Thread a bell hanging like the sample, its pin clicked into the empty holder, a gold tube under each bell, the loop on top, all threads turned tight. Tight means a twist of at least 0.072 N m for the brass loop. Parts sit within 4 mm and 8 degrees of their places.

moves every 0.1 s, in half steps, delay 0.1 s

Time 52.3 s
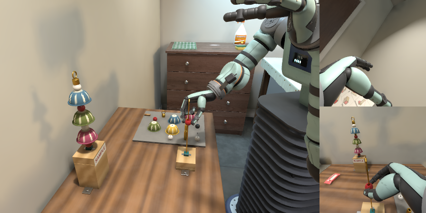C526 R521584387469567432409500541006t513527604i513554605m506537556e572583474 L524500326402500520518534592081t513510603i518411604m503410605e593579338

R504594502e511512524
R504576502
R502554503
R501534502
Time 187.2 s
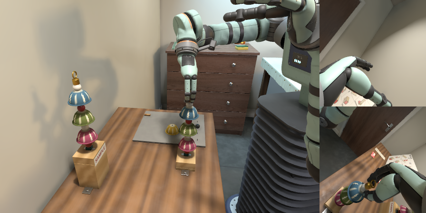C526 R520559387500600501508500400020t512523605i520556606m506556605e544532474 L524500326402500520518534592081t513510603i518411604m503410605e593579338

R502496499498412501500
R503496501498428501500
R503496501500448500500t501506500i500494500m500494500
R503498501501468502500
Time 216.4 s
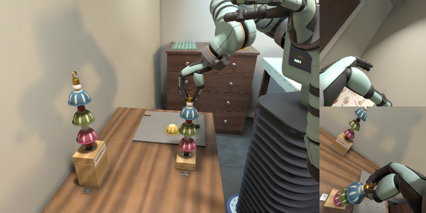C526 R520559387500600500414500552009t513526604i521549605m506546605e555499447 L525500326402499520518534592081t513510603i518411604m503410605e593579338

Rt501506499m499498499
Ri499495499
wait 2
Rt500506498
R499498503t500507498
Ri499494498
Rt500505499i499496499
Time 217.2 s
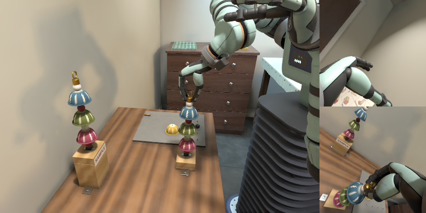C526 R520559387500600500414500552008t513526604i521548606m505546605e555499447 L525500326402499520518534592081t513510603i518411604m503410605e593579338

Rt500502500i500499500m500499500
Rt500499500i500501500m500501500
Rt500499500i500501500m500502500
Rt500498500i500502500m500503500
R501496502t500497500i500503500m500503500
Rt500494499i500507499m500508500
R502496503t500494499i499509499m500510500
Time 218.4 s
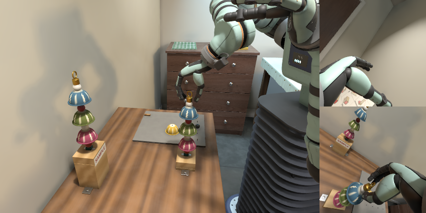C526 R520559387500600500414500552026t512520605i520559605m505558605e555499447 L525500326402499520518534592081t513510603i518411604m503410605e593579338

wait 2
R502482503t500495500i500505500m500506500
R504466502t500491500i500509500m500510500
R506442506e505478509
R515428514
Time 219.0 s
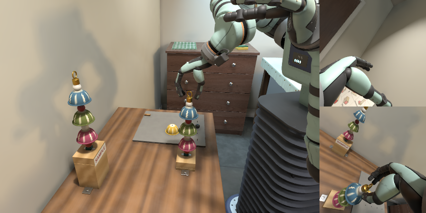C526 R520555387500600500414500551037t512515605i520565605m505565606e556496448 L524500326402499520518534592081t513510603i518411604m503410605e593579338

R539446536
R561472555
R568484563e516436548
R563488558e531428538
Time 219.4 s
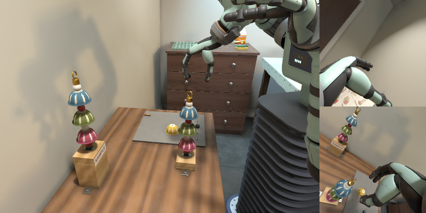C526 R529545395499600500414500551044t512511604i520568605m505568606e558483458 L525500326402499520518534592081t513510603i518411604m503410605e593579338

R551492545e533440522
R535494529e528458512
R518496515e514480504
hold
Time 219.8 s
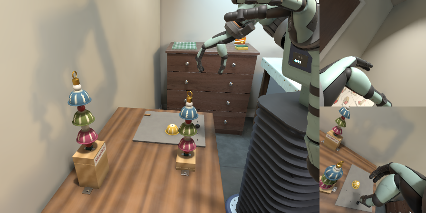C526 R538544403499600500414500551044t512511604i520568605m505568606e563473461 L525500326402499520518534592081t513510603i518411604m503410605e593579338

hold
hold
hold
hold
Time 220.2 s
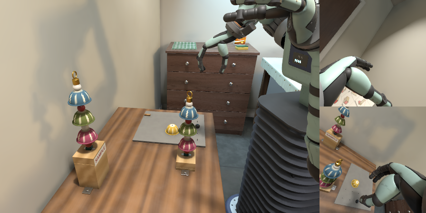C526 R538544404500600500414500552044t512511604i520568605m505568606e564472461 L524500326402500520518534592081t513510603i518411604m503410605e594579338

hold
hold
hold
hold
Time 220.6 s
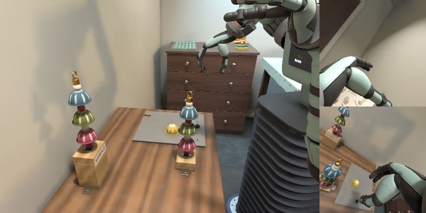C526 R538544404500600500414500552044t512511604i520568605m505568606e564472461 L525500326402499520518534592081t513510603i518411604m503410605e594579338

hold
hold
hold
hold
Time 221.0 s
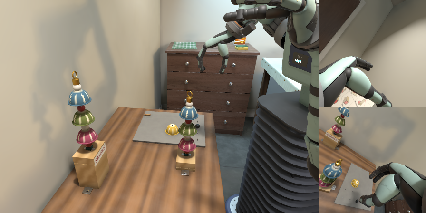C526 R538544404500600500414500552044t512511604i520568605m505568606e564472461 L524500326402499520518534592081t513510603i518411604m503410605e594579338

done
